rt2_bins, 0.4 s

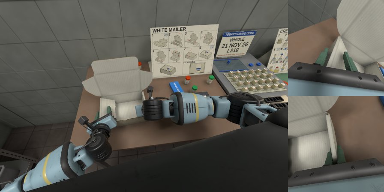R 478 -115 828, 55 -3 -83, -5 -100 1, 9. L 496 92 860, 93 -3 -37, 10 -94 33, 48. Base. Head -15 52. Camera 153 -19 1368, 60 -16 -79, -26 -97 0

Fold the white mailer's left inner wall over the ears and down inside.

0 128 128 128 128 128 128 255 127 131 123 163 169 110 177 128 128 128 128 128
